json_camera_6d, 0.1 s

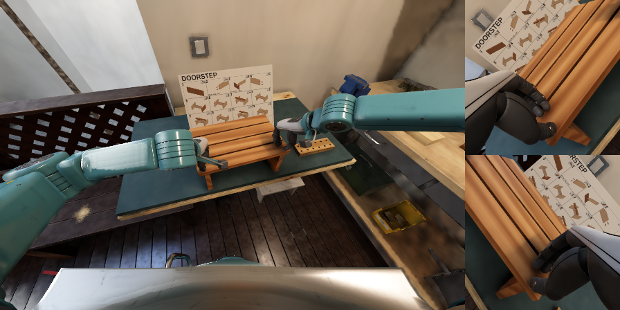R 176 -34 561, 0 63 78, -54 -65 53, 14, tips 12 31 123, 21 58 124, 4 62 124. L -92 29 509, 1 62 79, 4 79 -62, 20, tips 14 -30 123, 21 -66 125, 4 -64 125. Base. Head 0 52. Camera 581, 0 -63 -78
{"right": {"position": [0.176, -0.034, 0.561], "rotation": [-0.844, 0.418, -0.335, -0.536, -0.655, 0.533], "gripper": 0.014, "thumb": [0.012, 0.031, 0.123], "index": [0.021, 0.058, 0.124], "middle": [0.004, 0.062, 0.124]}, "left": {"position": [-0.092, 0.029, 0.509], "rotation": [0.999, -0.039, 0.016, 0.041, 0.787, -0.616], "gripper": 0.020, "thumb": [0.014, -0.030, 0.123], "index": [0.021, -0.066, 0.125], "middle": [0.004, -0.064, 0.125]}, "base": [0.000, 0.000, 0.000], "head": [-0.002, 0.899]}

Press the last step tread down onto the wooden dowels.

{"right": {"position": [0.177, -0.042, 0.557], "rotation": [-0.846, 0.414, -0.336, -0.534, -0.659, 0.530], "gripper": 0.027, "thumb": [0.015, 0.024, 0.124], "index": [0.021, 0.070, 0.125], "middle": [0.004, 0.071, 0.125]}, "left": {"position": [-0.093, 0.023, 0.505], "rotation": [0.999, -0.031, 0.026, 0.040, 0.781, -0.623], "gripper": 0.029, "thumb": [0.015, -0.024, 0.124], "index": [0.021, -0.070, 0.125], "middle": [0.004, -0.071, 0.125]}, "base": [0.000, 0.000, 0.000], "head": [0.000, 0.897]}
